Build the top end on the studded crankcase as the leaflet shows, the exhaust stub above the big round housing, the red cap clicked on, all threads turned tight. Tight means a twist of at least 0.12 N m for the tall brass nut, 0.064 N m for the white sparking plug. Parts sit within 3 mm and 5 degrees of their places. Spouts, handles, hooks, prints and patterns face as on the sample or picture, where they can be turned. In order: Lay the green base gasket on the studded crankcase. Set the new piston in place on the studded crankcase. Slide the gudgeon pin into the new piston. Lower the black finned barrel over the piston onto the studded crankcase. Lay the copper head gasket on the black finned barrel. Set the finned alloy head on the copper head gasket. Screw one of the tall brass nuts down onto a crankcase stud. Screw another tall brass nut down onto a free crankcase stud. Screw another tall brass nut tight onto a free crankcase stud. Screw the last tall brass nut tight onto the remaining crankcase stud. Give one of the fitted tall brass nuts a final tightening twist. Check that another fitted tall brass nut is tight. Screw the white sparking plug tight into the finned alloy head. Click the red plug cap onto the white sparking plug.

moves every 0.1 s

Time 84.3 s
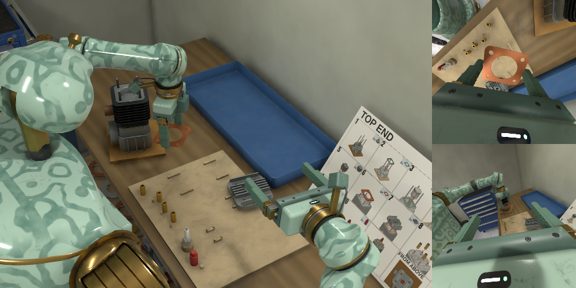C540 R531682445457507590590509542110e526720345 L476733541500600500528500596086e406680550

L470472541500485500500
L470476542500485500500
L469479543500486501500
L468483544500486501500
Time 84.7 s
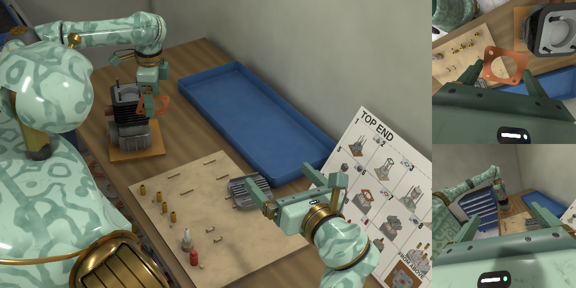C540 R531682445457507590590509542110e526720345 L463723560500600499506501600086e393675551

L468487545500486500500
L468492545500486500500
L468496545500486500500
L472504540501488501500
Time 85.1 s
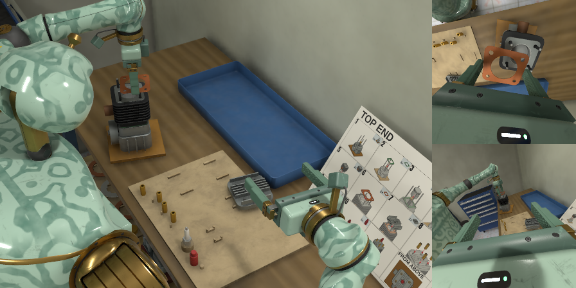C540 R531682445457507590590509542110e526720345 L450720579500600499486502599086e385674550

L477510532501490501500
L486509518
hold
L500500500
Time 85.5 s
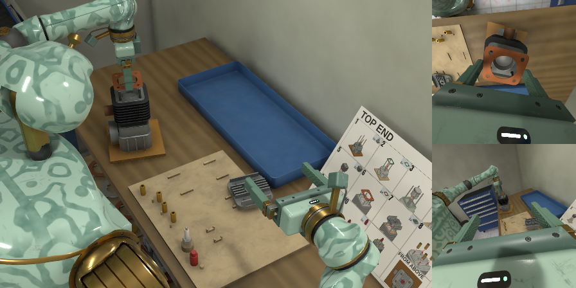C540 R531682445457507590590509542110e526720345 L446723586500600499479501598086e384675550

hold
hold
L501502500501500500500
L501504499
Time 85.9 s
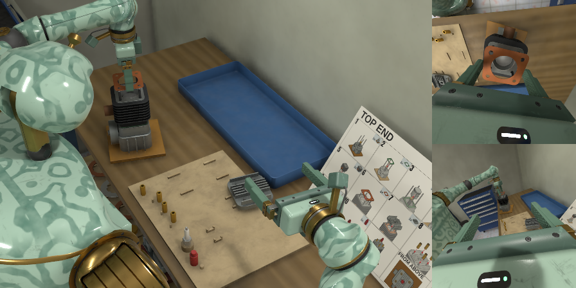C540 R531682445457507590590509542110e526720345 L446724586500600500479500598086e384675550

L501505499501500500500
L500505499
L500505500
L500505500
